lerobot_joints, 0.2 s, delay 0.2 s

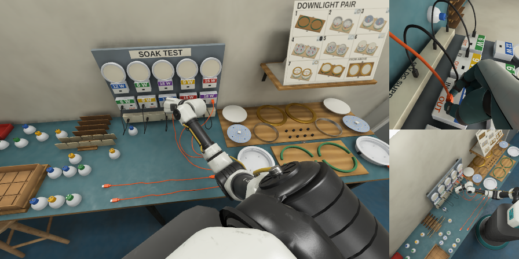R joints 19 15 90 30 -46 -85, 633 -326 155, 73 -42 -54, 50 87 0, 2, tips 15 36 124, 16 61 125, 7 45 63, -10 43 56, -22 42 51. Torso joints 438. Base. Head -36 50. Camera 55 -50 717, 52 -38 -77, -59 -81 0
{"j1.pos": 19.4, "j2.pos": 15.1, "j3.pos": 89.6, "j4.pos": 30.0, "j5.pos": -46.2, "j6.pos": -84.5, "grip.pos": 2, "thumb_x.pos": 15.2, "thumb_y.pos": 36.0, "thumb_z.pos": 124.1, "index_x.pos": 16.0, "index_y.pos": 60.6, "index_z.pos": 125.3, "middle_x.pos": 6.8, "middle_y.pos": 44.8, "middle_z.pos": 62.5, "ring_x.pos": -9.9, "ring_y.pos": 42.9, "ring_z.pos": 56.2, "little_x.pos": -21.9, "little_y.pos": 41.7, "little_z.pos": 51.0, "t1.pos": 438.3, "forward.pos": 0.0, "left.pos": 0.0, "turn_left.pos": 0.0, "pan.pos": -36.0, "tilt.pos": 49.7}

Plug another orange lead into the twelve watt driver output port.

{"j1.pos": 20.8, "j2.pos": 16.2, "j3.pos": 88.6, "j4.pos": 32.5, "j5.pos": -48.4, "j6.pos": -83.9, "grip.pos": 0, "thumb_x.pos": 16.1, "thumb_y.pos": 43.8, "thumb_z.pos": 122.1, "index_x.pos": 16.5, "index_y.pos": 52.6, "index_z.pos": 123.1, "middle_x.pos": 6.8, "middle_y.pos": 44.8, "middle_z.pos": 63.6, "ring_x.pos": -9.9, "ring_y.pos": 42.9, "ring_z.pos": 55.3, "little_x.pos": -21.5, "little_y.pos": 41.7, "little_z.pos": 51.0, "t1.pos": 438.3, "forward.pos": 0.1, "left.pos": 0.0, "turn_left.pos": 0.0, "pan.pos": -36.0, "tilt.pos": 49.7}
